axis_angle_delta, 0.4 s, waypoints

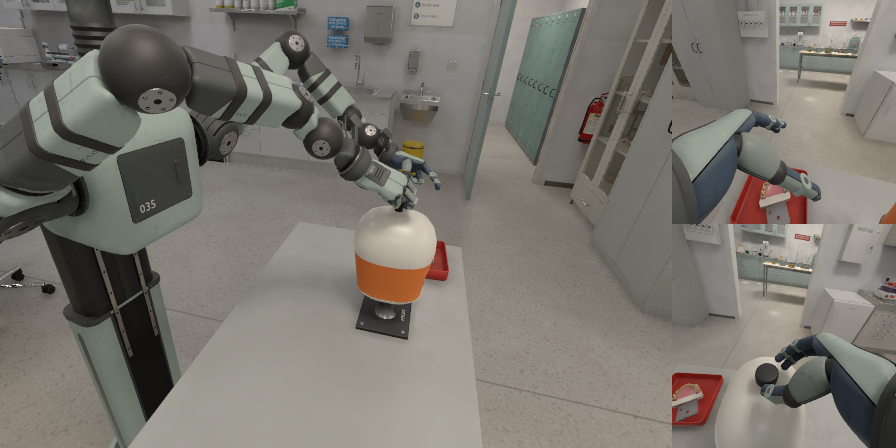R 531 208 1163, 12 63 -77, 98 -19 0, 33, tips 13 16 105, 20 62 106, 5 62 106, -8 36 47. L 541 452 1101, 54 -54 -64, -72 -70 -1, 81, tips 13 11 103, 20 -86 105, 5 -90 105, -9 -34 55. Base. Camera 665 -438 1448, -33 82 -47, 92 40 4

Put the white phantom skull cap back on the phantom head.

right position: -0.4 -5.3 3.3; rotation: 0.51 -0.10 -0.85 3.9; gripper: 3.9; thumb: -0.1 -0.1 0.0; index: 0.0 0.2 0.0; middle: 0.0 0.2 0.0; ring: 0.0 -0.2 0.7
left position: 0.0 -0.1 0.1; thumb: 0.0 0.0 0.0; index: 0.0 -0.3 -0.1; middle: 0.0 0.0 0.0; ring: 0.0 0.0 0.0
base: 0.0 0.0 0.0
